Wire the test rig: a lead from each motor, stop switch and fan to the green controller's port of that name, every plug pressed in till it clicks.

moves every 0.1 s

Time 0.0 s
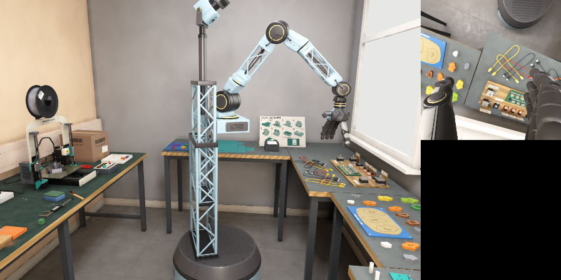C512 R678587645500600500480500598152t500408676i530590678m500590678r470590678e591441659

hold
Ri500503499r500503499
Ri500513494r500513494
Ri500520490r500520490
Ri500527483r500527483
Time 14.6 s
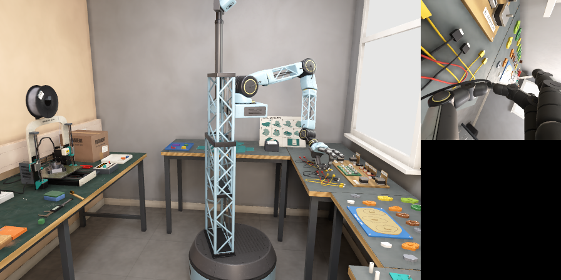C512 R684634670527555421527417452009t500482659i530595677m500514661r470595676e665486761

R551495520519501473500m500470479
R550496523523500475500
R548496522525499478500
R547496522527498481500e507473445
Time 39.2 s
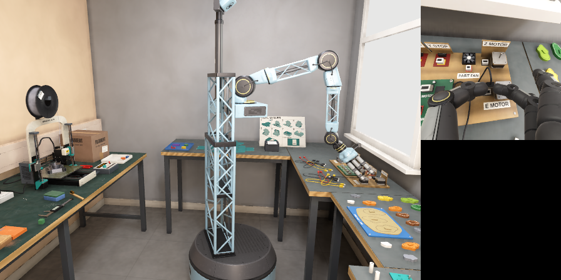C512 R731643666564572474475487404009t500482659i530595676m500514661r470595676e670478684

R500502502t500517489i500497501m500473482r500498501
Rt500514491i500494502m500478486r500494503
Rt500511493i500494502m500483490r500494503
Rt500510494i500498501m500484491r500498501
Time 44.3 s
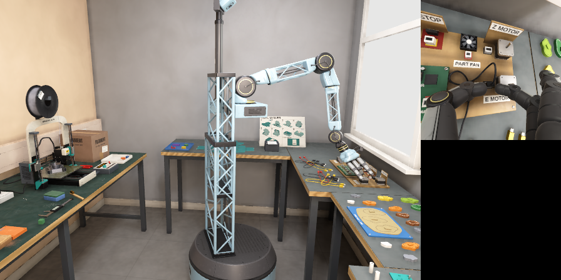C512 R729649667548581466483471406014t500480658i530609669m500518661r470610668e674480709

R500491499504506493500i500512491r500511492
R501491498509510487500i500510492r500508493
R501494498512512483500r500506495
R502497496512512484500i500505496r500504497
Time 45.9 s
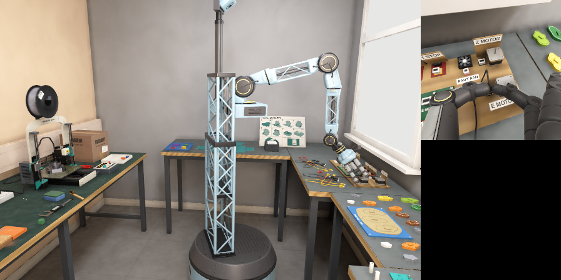C512 R731646666563572470457500410004t500485658i530622660m500512660r470624657e672481685

R499505500
R499505500
R500504500
R500504500t500499500
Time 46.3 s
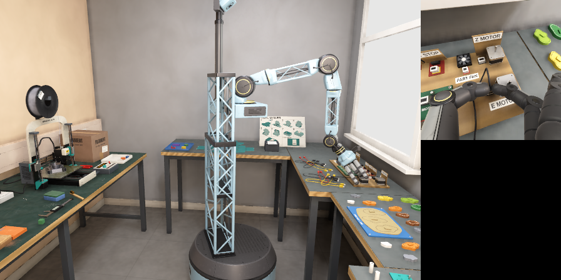C512 R731648666563572470457500409004t500485657i530623658m500512660r470625657e672483685

R500506500
R499507500
R499508500t500498502m500501501
R499509501t500498503
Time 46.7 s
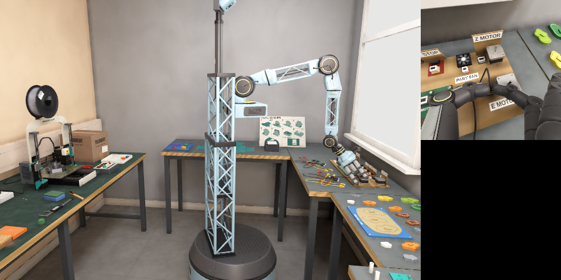C512 R731648666563571470457500410003t500486656i530623658m500512659r470625657e672484685

R499511501t500497503
Rt500499502i500500499m500498500r500498502
R499511500t500501500i500497502m500495498r500495505
Rt500503500i500494505m500492497r500493506
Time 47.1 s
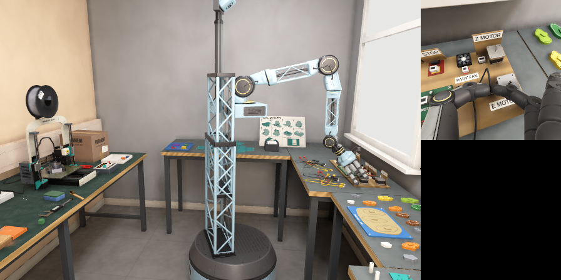C512 R731649666563571470457500409001t500486655i530619662m500511658r470623659e672484685

Rt500503500i500494505r500492507
Ri500495504r500492506
R499509500r500493505
R499504500t500500502i500500499m500498500r500499501
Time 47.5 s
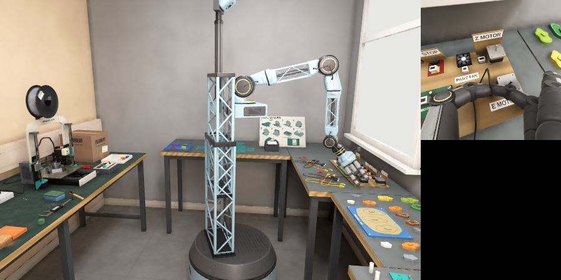C512 R731649666563572470457500410000t500487654i530612668m500509657r470613666e672484685

R500498501t500496503i500505496m500503502r500507495
R496487503t500493504i500511491m500508503r500510491e498487506
R489474506t500493503i500511492m500508502r500506495
R476465512500498505500i500508493r500505496
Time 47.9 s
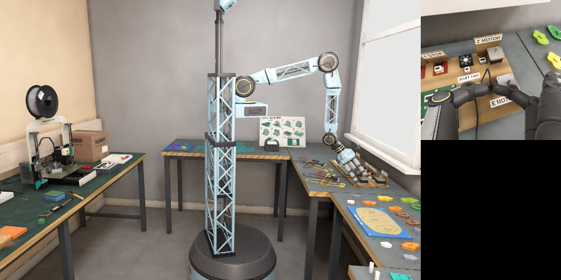C512 R729643668563572470458500409010t500482657i530617663m500515660r470619662e671478686

R466465517501495512500t500499501i500505496m500501501r500505496
R461474521502490520500t500497500i500505495m500503500r500504496
R459487523503486527500t500495500m500505500
R459498522504484530500r500503497
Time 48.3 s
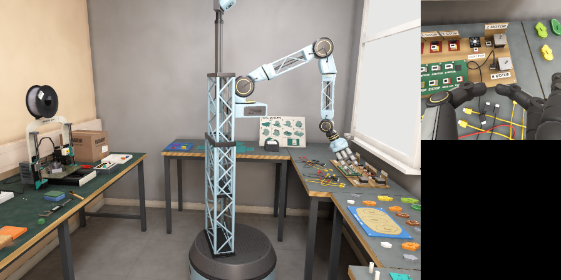C512 R713633676546587479471492405017t500479658i530623658m500519660r470621660e664458693

R461506522506483530500
R464518520508483529500m500501500
R469530517509483527500r500505496
R479535511507487520500
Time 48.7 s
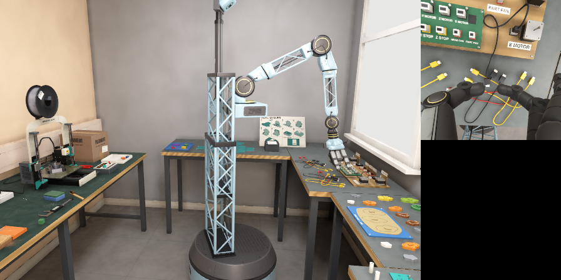C512 R696640685511599495499495400023t500476658i530624657m500522660r470623659e664458695

R490533505505492512500r500502498
R496521502
R498508500501499502500
hold
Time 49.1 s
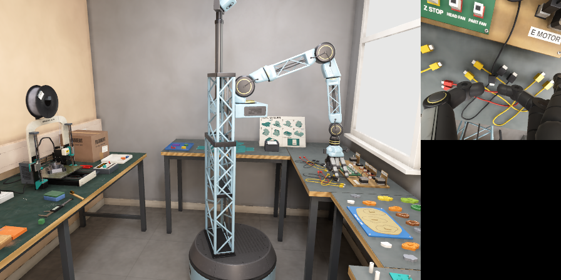C512 R693649686500600500506500400023t500476658i530624657m500522660r470625657e668467693

hold
R498511498500499502500
R497520496500498503500
R498522497500498502500
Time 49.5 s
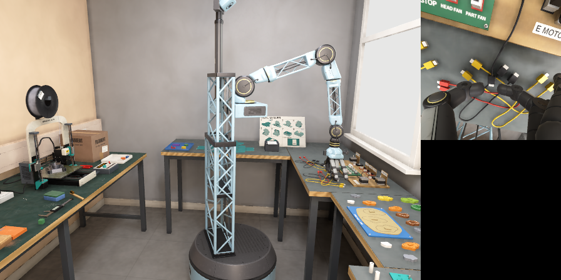C512 R692653686497600500508500400023t500476658i530624657m500522660r470625657e670471693

R499517499
R499509500
hold
hold
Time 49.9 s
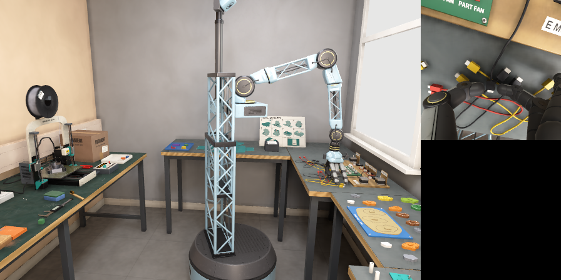C512 R692658685497600500509500400023t500476658i530624657m500522660r470625657e671475692

Rt500502500m500498500
Rt500505500m500495500
hold
Rt500504500m500495500
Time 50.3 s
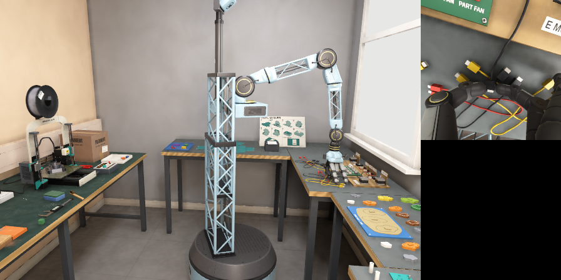C512 R692658685497600500509500400016t500479658i530624657m500518660r470625657e671475692

Rt500503500m500495500
Rt500498500m500499500
Rt500501498i500498502m500496497r500498502
Rt500504497i500496504m500491495r500493506
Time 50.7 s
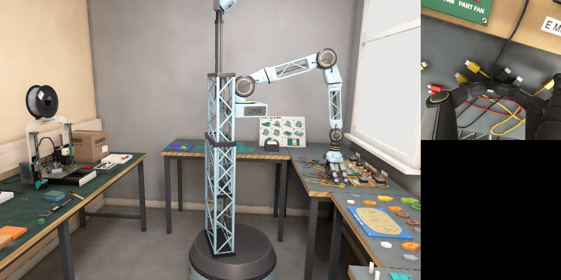C512 R692658685497600500509500400013t500479658i530624657m500516660r470625657e671475692

Rt500507496i500492506m500489494
Rt500505498i500492506m500493497r500492506
Rt500508497i500492506m500491497r500492506
Rt500508496i500492505m500491496r500492506
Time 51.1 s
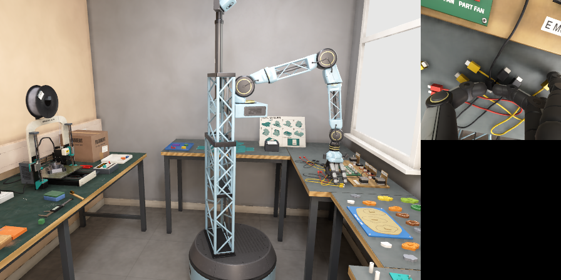C512 R692658685497600500509500400009t500480658i530615664m500513658r470615665e671475692

R500499500t500509496i500492505m500490496r500492505
R500496500t500509495i500492505r500492505
R500492500i500493504r500492505
R500485500i500493504r500492505
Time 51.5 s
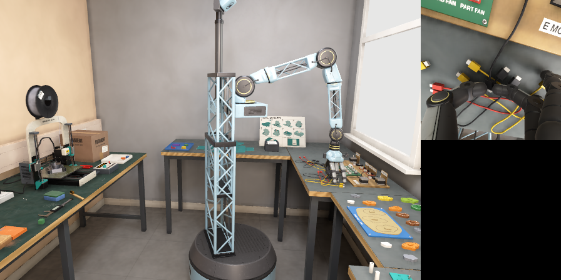C512 R692656685497600500509500400009t500481658i530606670m500513659r470605671e670473693

R500480500i500494504r500493503
R500485500i500495503r500496502
R499494500i500494503r500497501
Ri500493503r500496502
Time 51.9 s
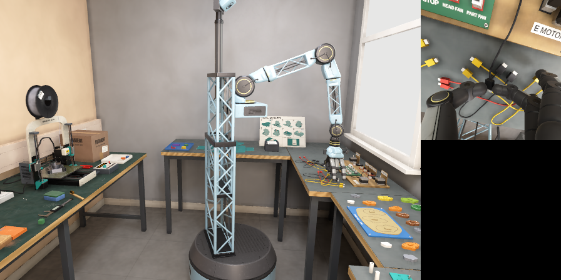C512 R692650685497600500509500400009t500481658i530599674m500513659r470599675e669468693

hold
R499500502499501500500
R493501511496504499500
R487501521493507499500
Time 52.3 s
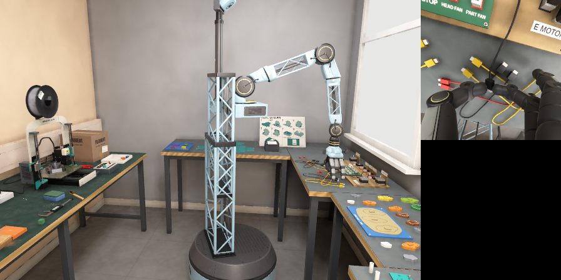C512 R691651687497600498506498400009t500481658i530595676m500513659r470595676e669468698

R484501526491510498500
R484500525491513497500
R484500523491515497500
R484500522491515497500
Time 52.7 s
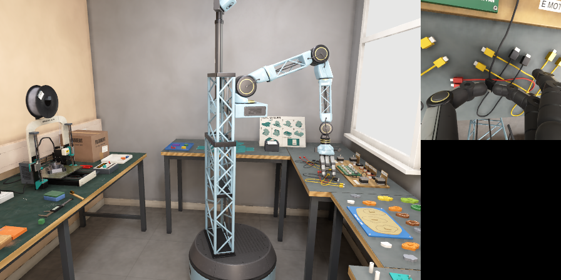C512 R684651697499599486487486402009t500481658i530594676m500513659r470595676e669468724

R481501529494519496500
R475502537499526495500
R472504539505529497500
R473506538510526499500
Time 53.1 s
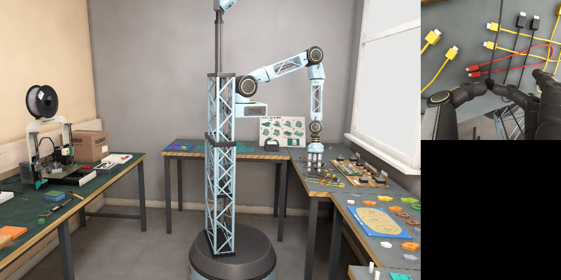C512 R674652711499599484453485413009t500481658i530594676m500513659r470595676e667468737

R479511530511519501500e509503457
R488520518508511501500e512516463
R495521509505504501500t500505497m500495498e511520474
R498512503t500501500m500499500e506512486
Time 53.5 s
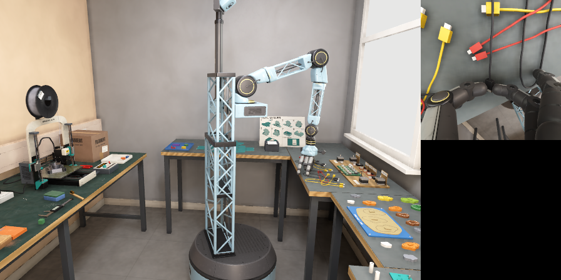C512 R668658720496600494437493423009t500481658i530596675m500513659r470595676e670473726

R499506502t500499500i500498501m500501500
hold
R499506500502501499500t500498501m500501501
R499505500t500498501
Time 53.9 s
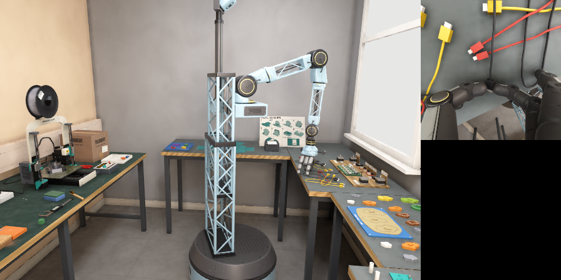C512 R668658720496600493437492423012t500480658i530598674m500515658r470595676e670473728

Rt500494501i500500501m500505501r500504498
Rt500493500i500511495m500508501r500516491
Ri500516491m500508501r500522487
Rt500499499i500514491m500504500r500521486
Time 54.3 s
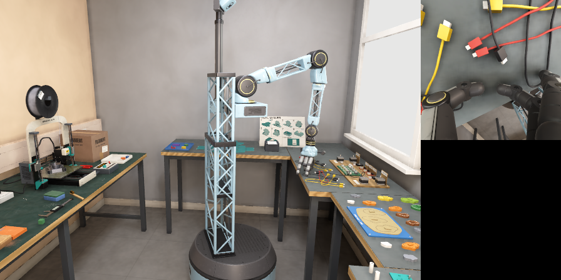C512 R668659721496600494437493423024t500475658i530608669m500522660r470609669e671474727

Ri500519485m500501500r500514490
Ri500512491r500508493
hold
Rt500501501r500503497
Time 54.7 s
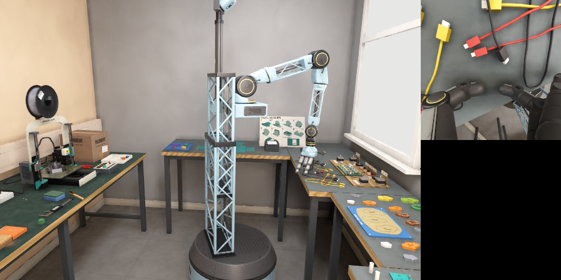C512 R668659721497600496437494423025t500475657i530625657m500523660r470620661e671474724

R500498499r500503497
R500494499
R500487500
R500480500i500502498r500503497
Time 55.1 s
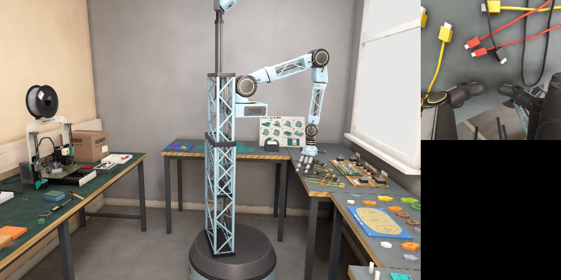C512 R668657720497600496437495423024t500475658i530623658m500523660r470619662e670471723

R500476500r500503497
R500477500r500503497
R500483500r500507494
R500492501
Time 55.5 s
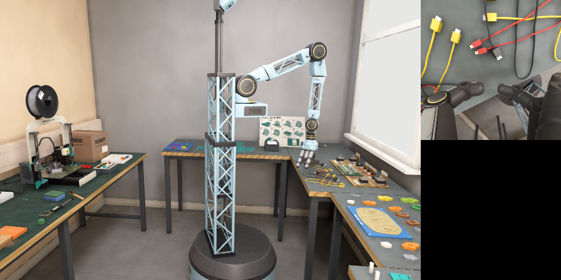C512 R668647720497600496436495423024t500475658i530623659m500523660r470618663e666462725

Rr500507493
R500500500r500503497
Rr500502498
Rr500503498
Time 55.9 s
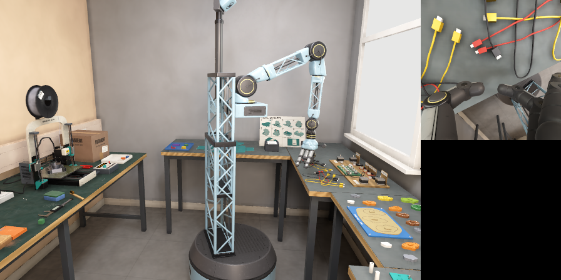C512 R668647720497600496437495423024t500475658i530623659m500523660r470622659e666462725

Rr500504496
Rr500502498
hold
hold
